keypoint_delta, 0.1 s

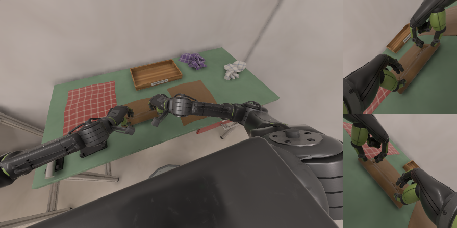R -79 498 332, -17 97 15, -67 -23 71, 22, tips 15 29 125, 24 66 125, 6 65 125, -10 40 66, -21 39 59. L -211 500 282, 4 97 23, -5 23 -97, 22, tips 15 -28 124, 24 -65 125, 7 -65 125, -10 -40 66, -21 -39 59. Base. Head -20 58. Camera 1427, 0 85 53, 100 0 0

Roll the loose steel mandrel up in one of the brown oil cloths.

R505501488497498513502497504t500500500i500500500m500499500r500500500l500500500 L505502486493500504496495512t500500500i500500500m500500500r500500500l500500500 B500500500 E500500
